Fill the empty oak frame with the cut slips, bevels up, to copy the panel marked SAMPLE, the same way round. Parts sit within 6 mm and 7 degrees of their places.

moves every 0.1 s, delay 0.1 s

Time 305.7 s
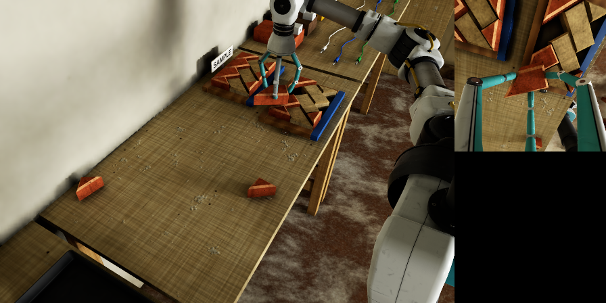C543 R542667502500600500576500434060t500458700i538523700m481512701e623614465

R544497546501487500500
R538498540501489500500
R532500533501491500500
R521504520501494500500
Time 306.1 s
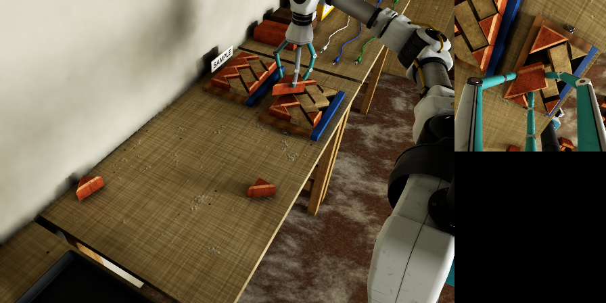C543 R557667518499600499584500446060t500458700i538523700m481512701e627613464

R511508510
R504507502
hold
hold
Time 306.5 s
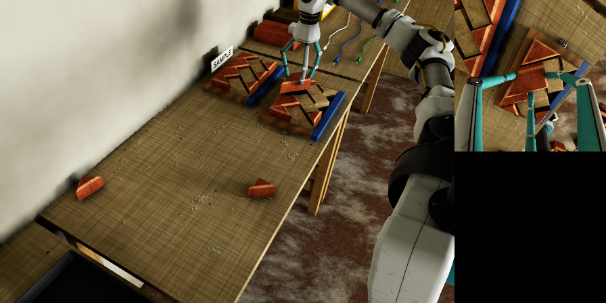C543 R561670522500600500586500449060t500458700i538523700m481512701e628614464

hold
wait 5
R499496497
hold
hold
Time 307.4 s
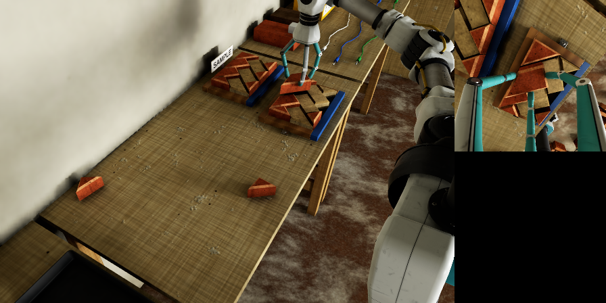C543 R561670522500600500586500449060t500458700i538523700m481512701e628614464

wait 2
R500497499499499500500
R499497500498499499500
R498498501
R498500500498500499500
